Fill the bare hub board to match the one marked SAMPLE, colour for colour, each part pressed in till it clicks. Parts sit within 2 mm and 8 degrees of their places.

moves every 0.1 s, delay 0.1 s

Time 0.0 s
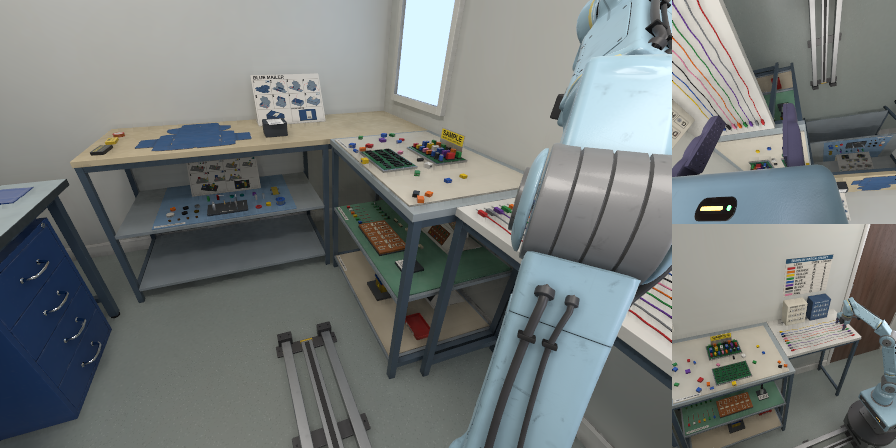C531 R590545363500600499405500470072e549530303 E482531

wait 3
Re498494497
R500501500
Re497488495
Re497486494
Re496483494
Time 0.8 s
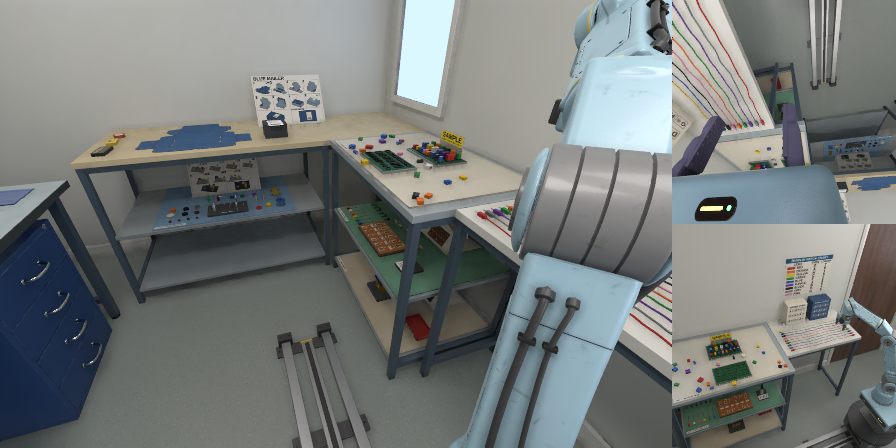C531 R590547363500600499405500470072e549529302 E482531

Re497484494
Re497482494
R500500500e497480494
Re497478494
Re497477495
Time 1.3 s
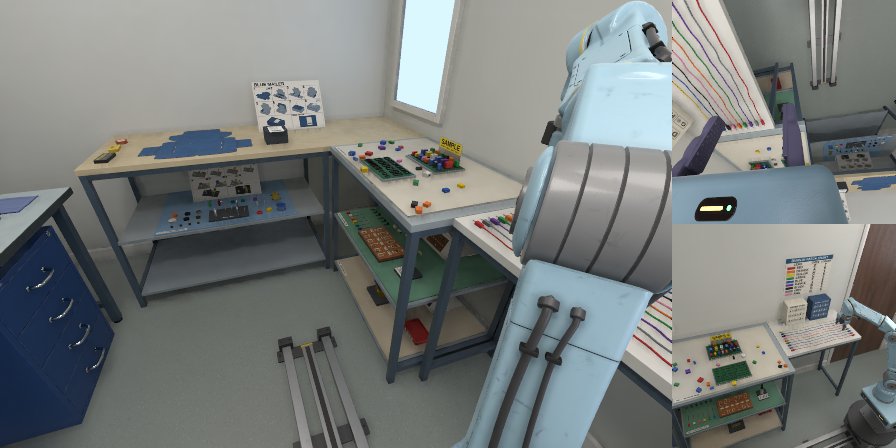C531 R590555363500600499405500470072e547528299 E482531

Re497478496
Re498478496
Re498478497
Re498479497
Re499479498
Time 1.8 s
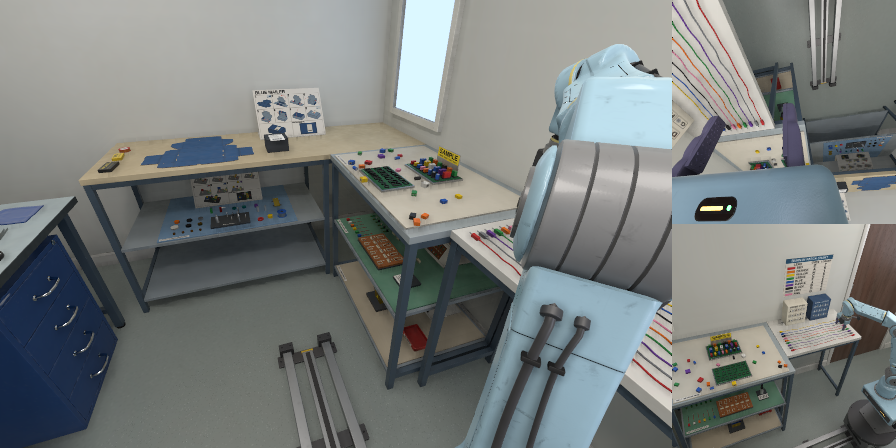C531 R590567363500600499405500470072e546527297 E482531

Re499479498
R500500501e500479499
Re500479500
Re500479500
Re500479500
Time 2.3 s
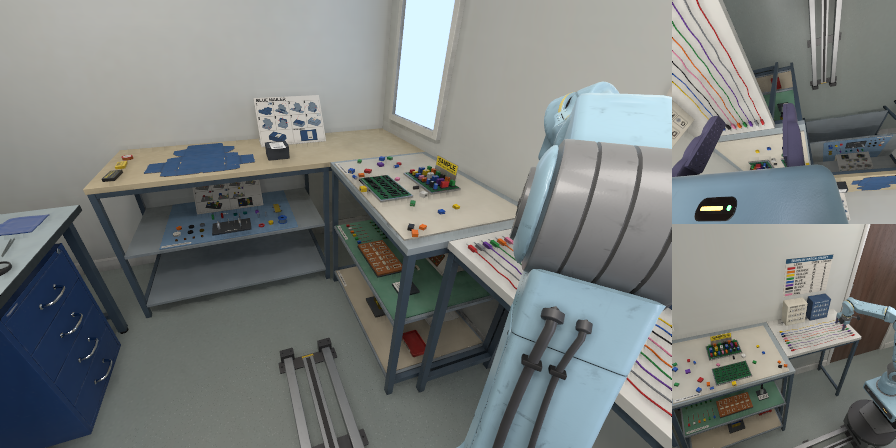C531 R590578363500600499405500470072e545527296 E482531

Re500479501
Re500479502
Re500480502
R500499500e501482502
Re501485502
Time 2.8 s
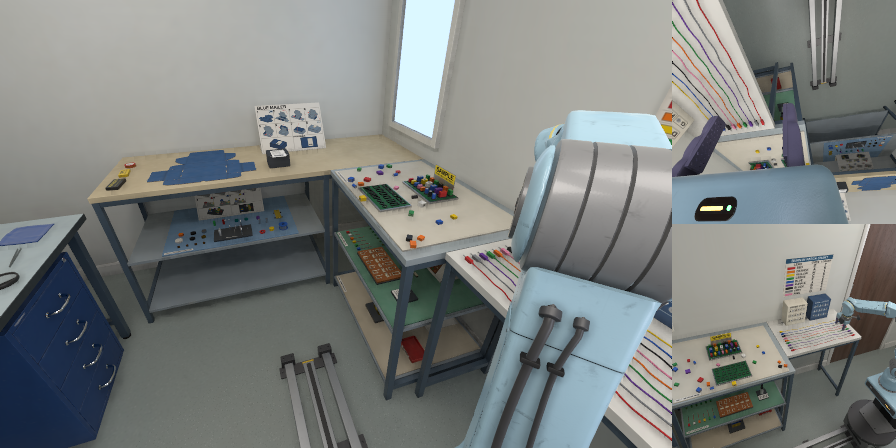C531 R590589363500600499405500470072e545527297 E482531

Re501489501
Re500492501
hold
R500499500e500495501
Re501496500
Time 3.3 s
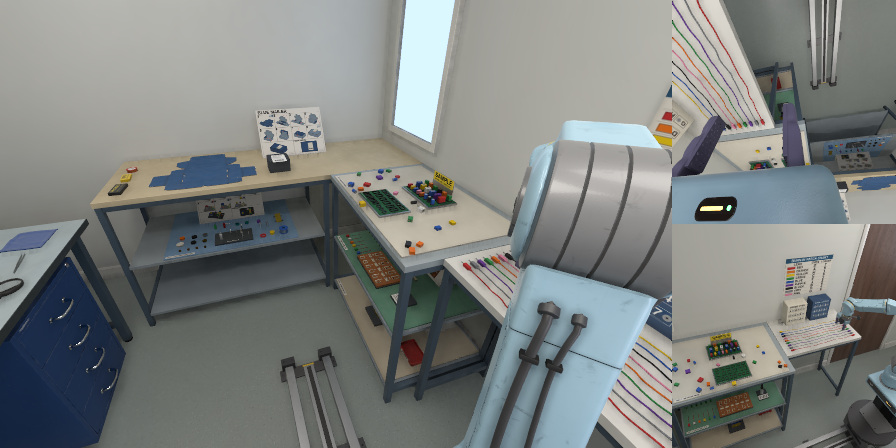C531 R590595363500600499405500470072e546528297 E482531

hold
hold
hold
B501500500
B504500500
B509500500
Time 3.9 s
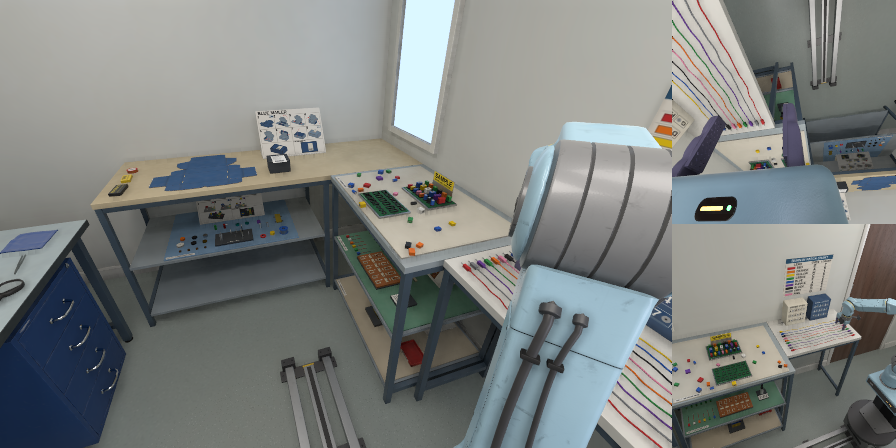C531 R590596363500600499405500470072e546528298 E482531

B515500500
B520500500
B525500500
B531500499
B536500499
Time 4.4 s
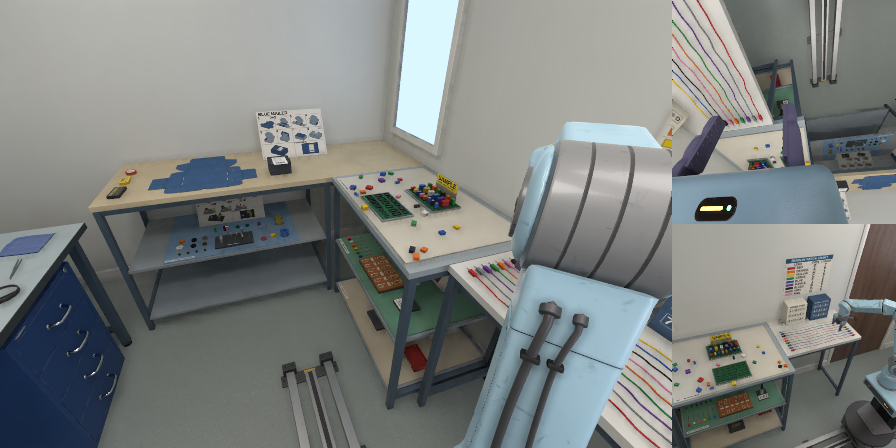C531 R590596363500600499405500470072e546528298 E482531

B540500500
B544500500
B549500499
B553500499
B557500500
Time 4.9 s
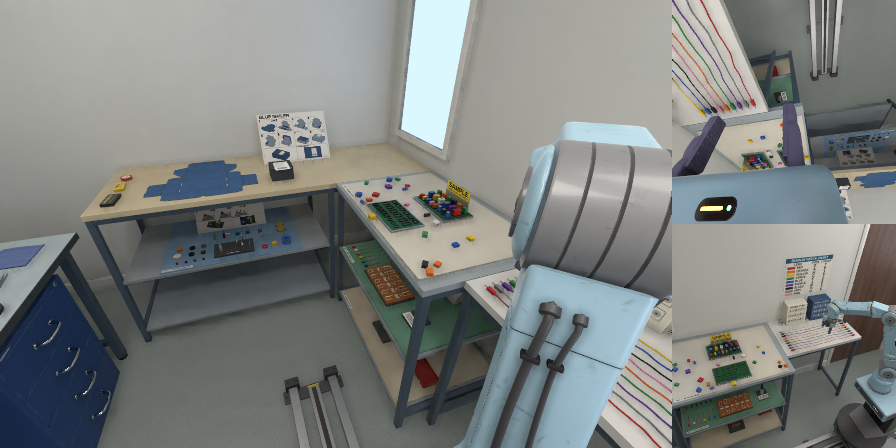C531 R590596363500600499405500470072e546528297 E482531

B559500500
B562500499
B565500499
B569501499
B570501499
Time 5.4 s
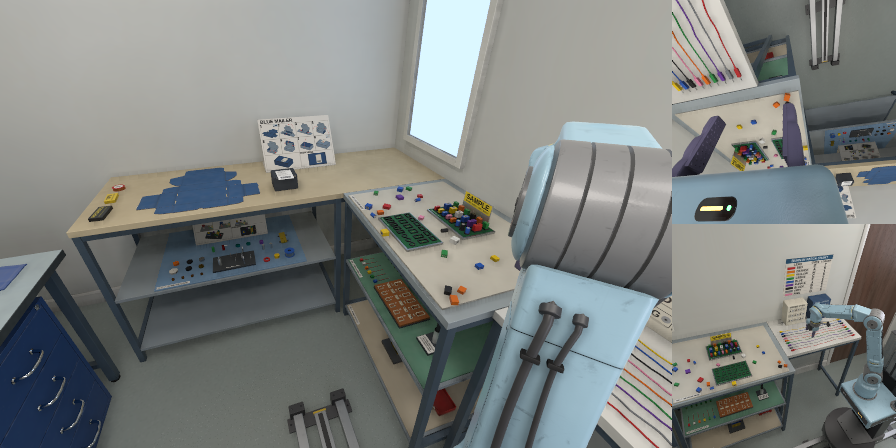C531 R590596363500600499405500470072e546528297 E482531

B570500500
B571500500
B573500499
B573500499
B572501499
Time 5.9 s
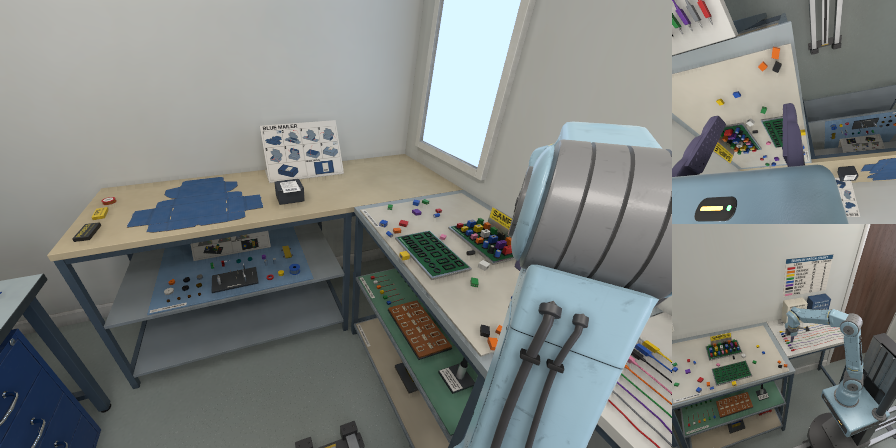C531 R590596363500600499405500470072e546528297 E482531

B571501499
B570500499
B569500500
B567501500
B565501499
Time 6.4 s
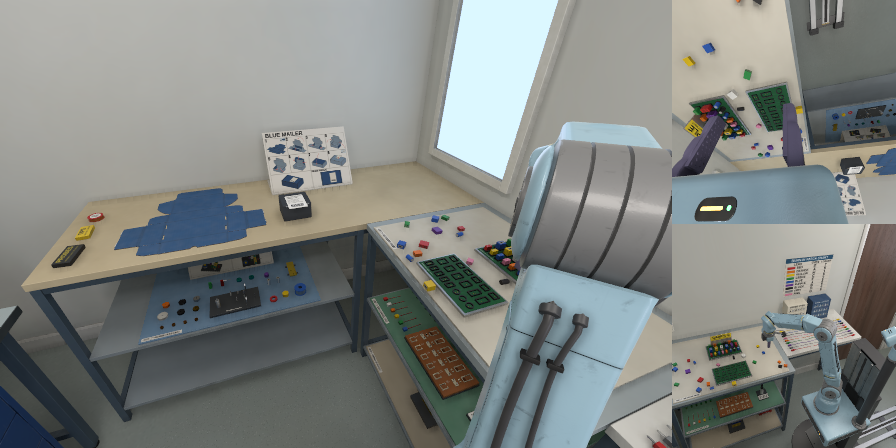C531 R590596363500600499405500470072e546528297 E482531

B562501499
B560501499
B555500500
B553500500
B550501500
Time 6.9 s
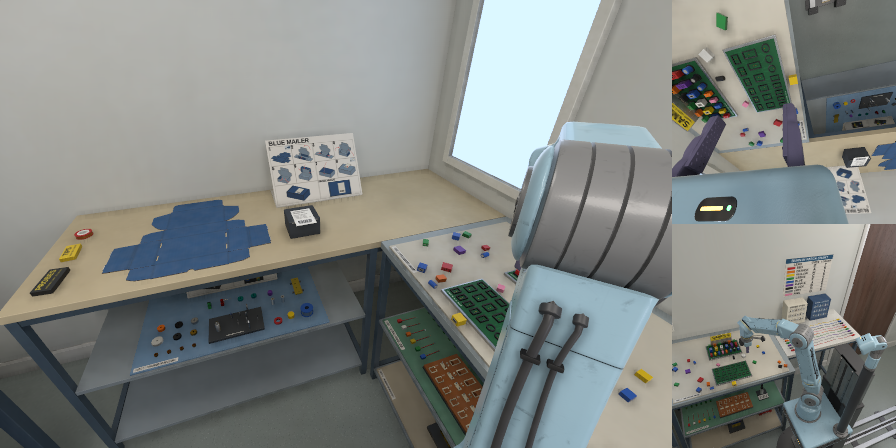C531 R590596363500600499405500470072e546528298 E482531

B546501499
B540500499
B535500499
B530501500
B525501500
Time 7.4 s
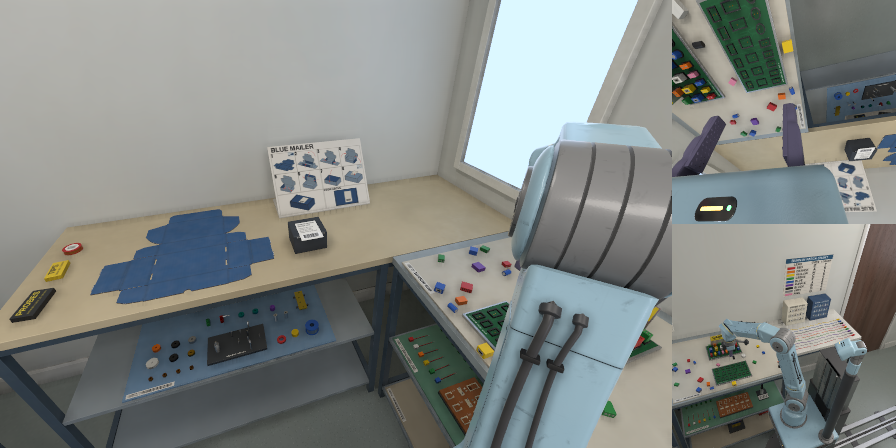C531 R590596363500600499405500470072e546528297 E482531

B519500500
B512500500
hold
hold
hold
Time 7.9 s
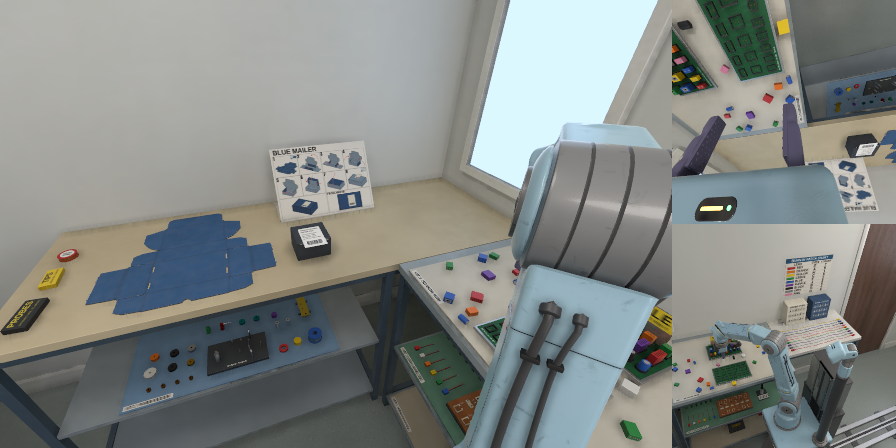C531 R590596363500600499405500470072e546528297 E482531

hold
hold
hold
E492502
E469508
E435517
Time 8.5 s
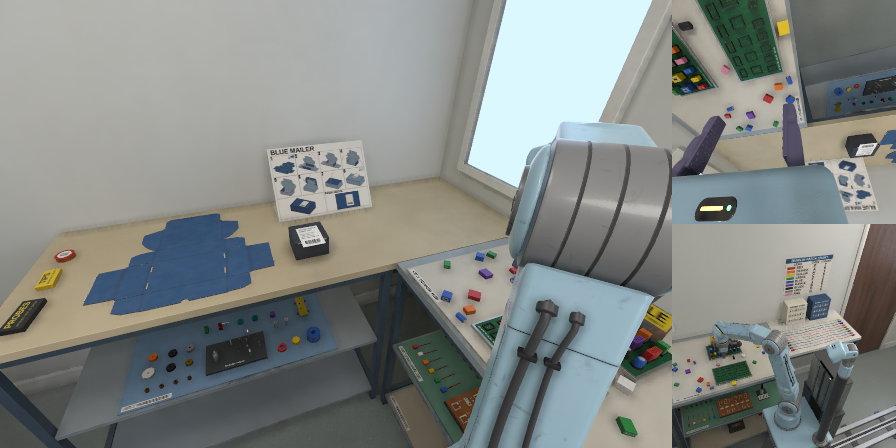C531 R588596365500600499405500468072e545527298 E481532

E402525
E381530
E376532
E388529
E416522
